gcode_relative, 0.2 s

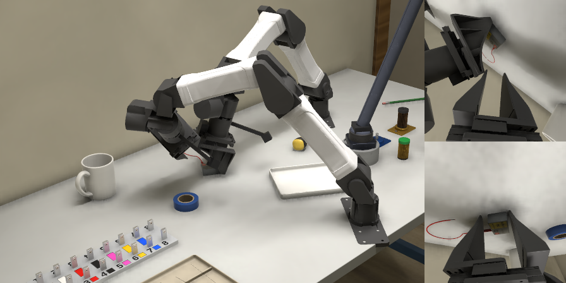R 374 23 14, 34 3 -94, -14 99 -2, 50. L 455 86 91, -10 -78 -62, 77 33 -55, 30. Camera 417 1613 858, -1 -90 -44, -100 3 -4

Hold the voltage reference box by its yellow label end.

T1 G91 G1 X0.5 Y2.0 Z-0.2 A0.3 B0.0 C0.6 S24.6
